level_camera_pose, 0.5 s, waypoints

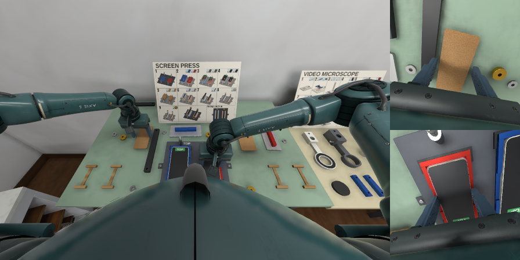R 65 489 233, -4 100 3, -100 -4 0, 64. L -255 495 384, 0 100 0, -100 0 0, 69. Base. Head 0 50. Camera 529, 0 77 64, 100 0 0
R516622308496600503400496500064 L436624346500600500400500500069 B500500500 E500500

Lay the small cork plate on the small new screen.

R516623308500600502400500500061 L436626346500600500400500500069 E499500
